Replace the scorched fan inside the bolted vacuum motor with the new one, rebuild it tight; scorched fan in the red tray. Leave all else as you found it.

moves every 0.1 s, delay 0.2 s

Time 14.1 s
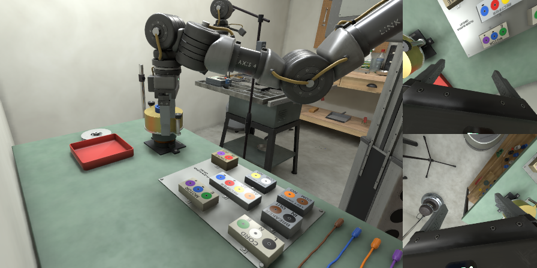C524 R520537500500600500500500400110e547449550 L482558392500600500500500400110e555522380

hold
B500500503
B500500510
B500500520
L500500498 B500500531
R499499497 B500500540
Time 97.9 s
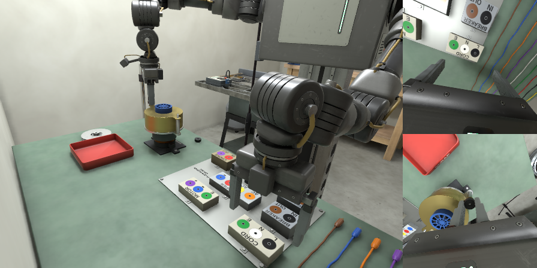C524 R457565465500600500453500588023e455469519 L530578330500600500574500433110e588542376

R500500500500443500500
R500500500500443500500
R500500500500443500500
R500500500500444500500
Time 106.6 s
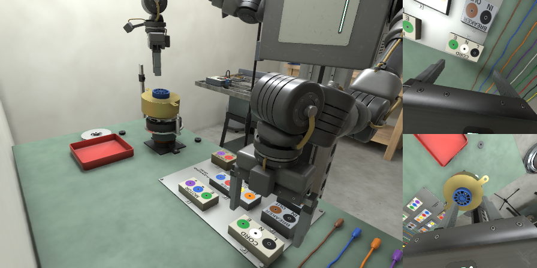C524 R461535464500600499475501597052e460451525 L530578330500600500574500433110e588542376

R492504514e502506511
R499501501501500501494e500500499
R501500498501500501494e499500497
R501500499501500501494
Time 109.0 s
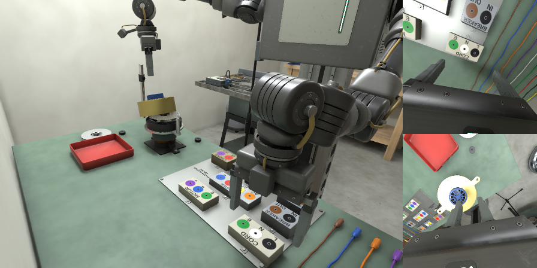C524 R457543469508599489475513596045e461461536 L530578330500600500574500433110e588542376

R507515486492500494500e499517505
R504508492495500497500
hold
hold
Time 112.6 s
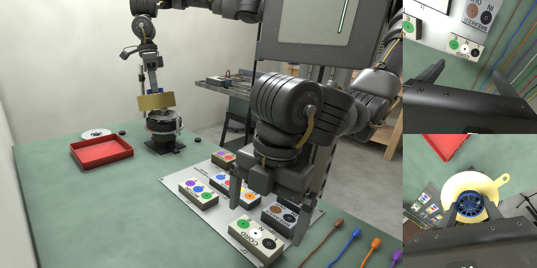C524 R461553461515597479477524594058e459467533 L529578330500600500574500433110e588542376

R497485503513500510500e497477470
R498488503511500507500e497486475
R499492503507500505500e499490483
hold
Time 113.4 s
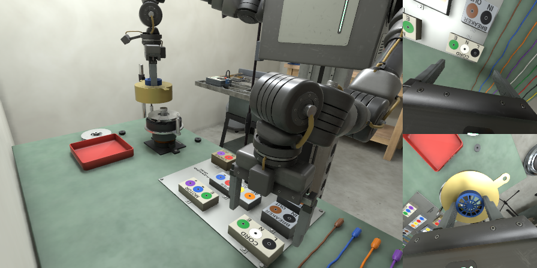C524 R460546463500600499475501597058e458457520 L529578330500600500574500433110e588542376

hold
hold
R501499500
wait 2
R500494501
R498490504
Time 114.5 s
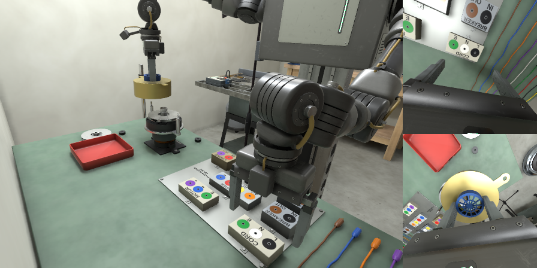C524 R457541468500600499475501597058e459456527 L530578330500600500574500433110e588542376

R477526546
R480539539
R485549529500499500500e504523516
R490555520e501524508
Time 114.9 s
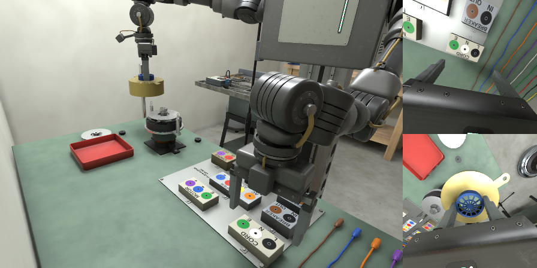C524 R447551486501600500475500597058e462466542 L529578330500600500574500433110e588542376

R494558513e498527501
R496557508500500501500e496529495
R498547503
R500535501
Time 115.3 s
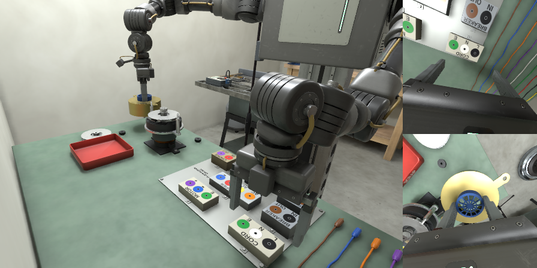C524 R443575493501600500474500596058e462477543 L530578330500600500574500433110e588542376

R501521499
R502511499
R502504499
hold
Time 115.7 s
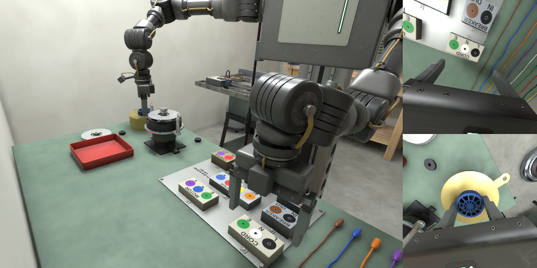C524 R443586493500600500474500596058e461481540 L529578330500600500574500433110e588542376

hold
R500501500500500500513
hold
hold
hold
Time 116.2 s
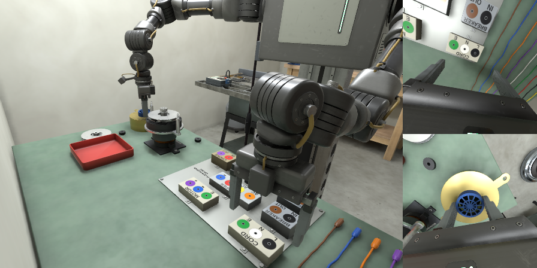C524 R443586493500600500474500596068e461481540 L530578330500600500574500433110e588542376

R500499500
R500493500
R501484499500501500500
R504473495500507500500
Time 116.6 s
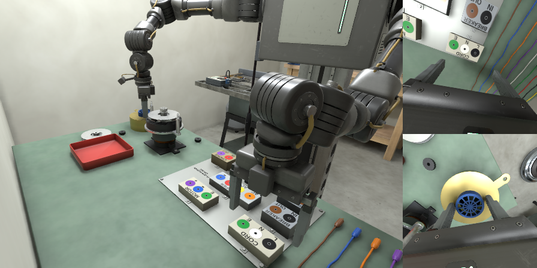C524 R443585493500600500474500596071e461481540 L529578330500600500574500433110e588542376

R507466489500516500500
R511465481500531500500
R515469473500545500500
R519475467500554499500e492489479
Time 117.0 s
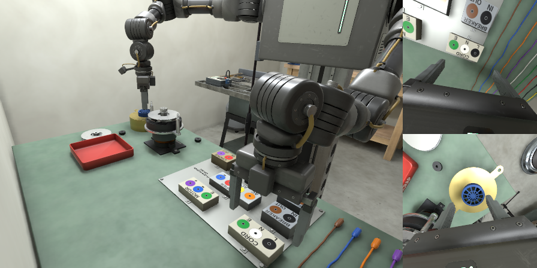C524 R446573489500600500498500600071e461477542 L530578330500600500574500433110e588542376

R520480465500556499500e491489471
R521484463500558499500e490491468 Le500499500
R522487463500558499500e491494465
R523490462500558500500e491494462
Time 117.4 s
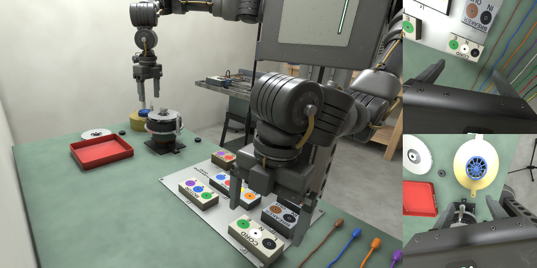C524 R454563475500600500570500571071e458473531 L530578330500600500574500433110e588542376

R523493463500557500500e493490459
R523495461500557499500e494489458
R522499462500553499500e496494458
R519507467500541500500e497502463
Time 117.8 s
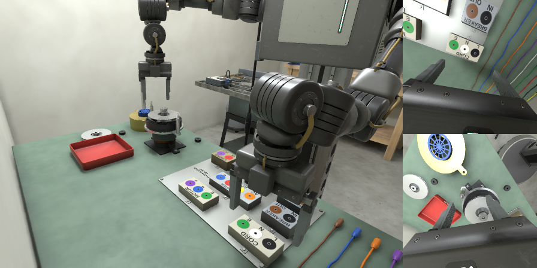C524 R464560459500600500600500496071e455469514 L529578330500600500574500433110e588541376

R515513475500527500500e499508469
R509514486499514500500e500510482
R503513496e500509494
Re500504500
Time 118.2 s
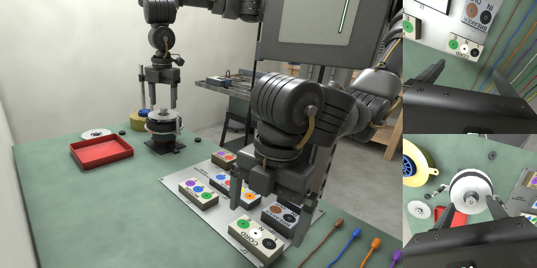C524 R471564448500600500589501454071e454472501 L530578330500600500574500433110e588542376

R500502501
hold
R500500500
R500500500500500500460
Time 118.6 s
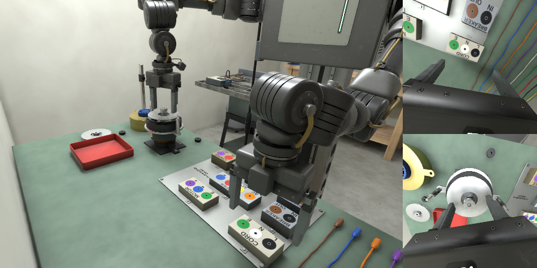C524 R471566448500600500588500453071e454473501 L529578330500600500574500433110e588542376

R500500500500500500460
R500500500500500500460
R500500500500500500460
R500500500500500500461
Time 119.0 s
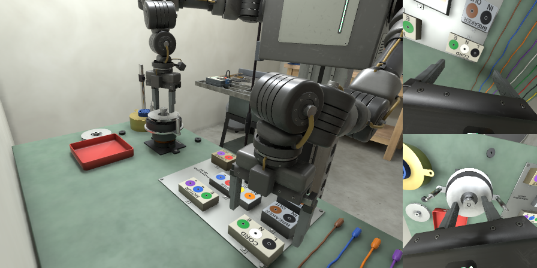C524 R470566448500600500588500453038e454473500 L530578330500600500574500433110e588542376

hold
R502500500500497499500
R502500500500482499500
R502500500500465500500
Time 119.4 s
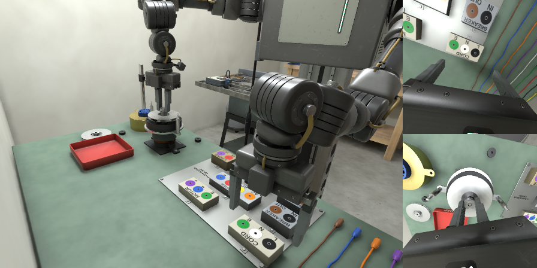C524 R470566448500600500589500455023e454473501 L529578330500600500574500433110e588542376

R502499500500452500500e501495497
R501499500500444500500
R501499500500441500500
R501499500500442500500
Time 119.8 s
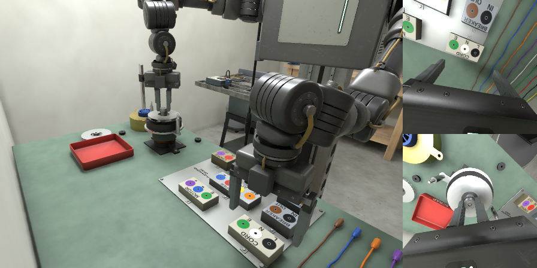C524 R470566448500600500599500517023e454471500 L529578330500600500574500433110e588542376

R501499500500442500500e501493496
R501500499500442500500
R501500499500443500500
R500500499500442500500
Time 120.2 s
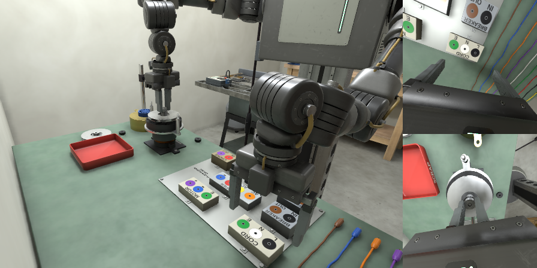C524 R470566448500600500553500585023e454469500 L529578330500600500574500433110e588541376

R500500499500442500500e501495496
R500500499500442500500
R500500499500442500500
R500500499500442501500
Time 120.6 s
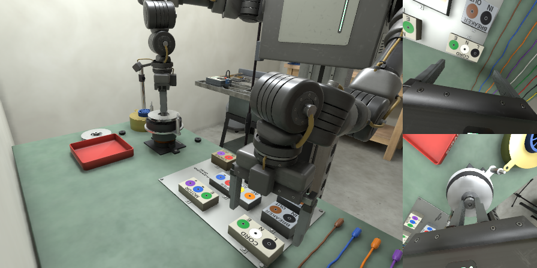C524 R470566448501600500472500596023e455468499 L530578330500600500574500433110e588541376

R500500499500442500500e501494496
R500500499500442500500
R500500499500441500500e500501500
R501500499500441500500
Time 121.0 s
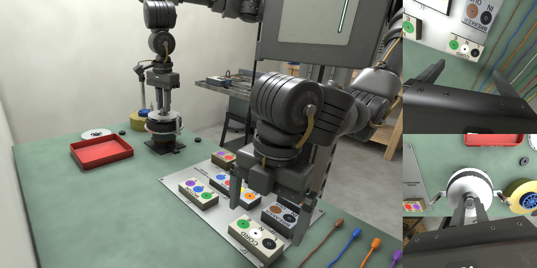C524 R470566448500600500409500542023e455466498 L530578330500600500574500433110e588541376

R501500499500442500500
R501500498500443500500
R501500498500442500500
R501500498500441500500
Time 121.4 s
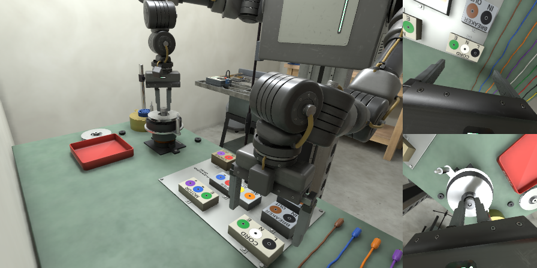C524 R470566448500600501408500460023e455466498 L529578330500600500574500433110e588542376

R501500498500442500500e499504502
R501500499500443500500
R501500499500448499500
R501500499500456499500
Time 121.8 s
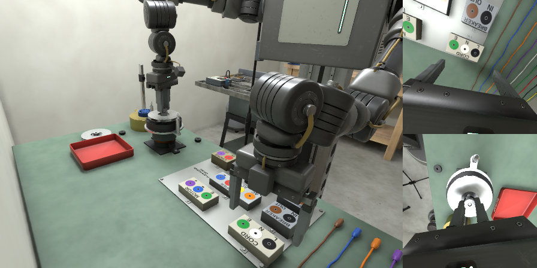C524 R470566448500600500470500405023e455467498 L529578330500600500574500433110e588542376

R501500499500473500500
hold
hold
hold
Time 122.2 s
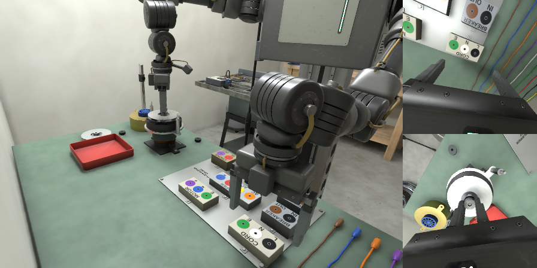C524 R470566448500600500511500401023e455467498 L529578330500600500574500433110e588542376

R501500499500500500511
hold
hold
hold
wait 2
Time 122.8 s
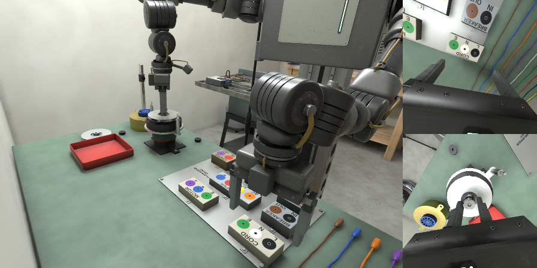C524 R470566448500600500511500401034e455467498 L530578330500600500574500433110e588542376

R500500501500510500500
R500500500500528500500
R500500500500544500500
R500500500500554500500e499502503
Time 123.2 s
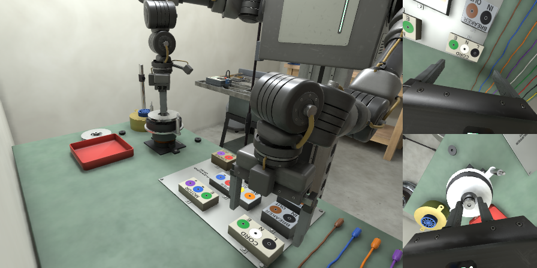C524 R470566448500600500501500400034e455467498 L530578330500600500574500433110e588542376

R500499500500558500500
R501499500500560500500
R501500500500561500500e499503503
R500500500500560500500
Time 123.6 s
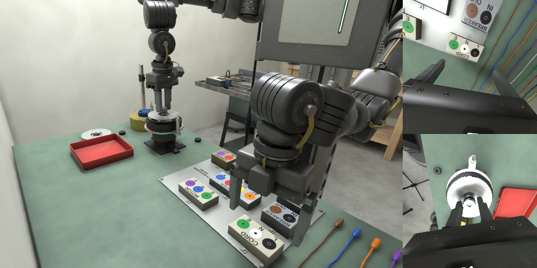C524 R470566448500600500430500429034e455469499 L530578330500600500574500433110e588542376

R500500500500560500500
R500500500500560500500
R500500500500561501500e499502502
R500500500500560501500
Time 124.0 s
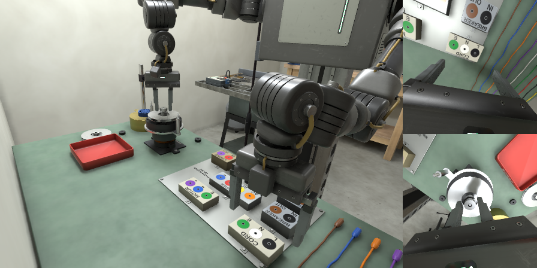C524 R470566448501600500400501509034e454471500 L530578330500600500574500433110e588542376

R501500500500560500500
R501500500500560500500e500503500
R500500500500559500500
R500500500500560500500
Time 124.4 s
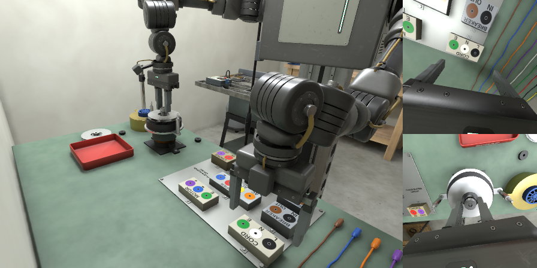C524 R470566448500600500444500583034e454473500 L530578330500600500574500433110e588542376

R500500501500560500500
R500499500500560500500e500499500
R501500500500560500500e500493498
R501500500500560500500e501493496
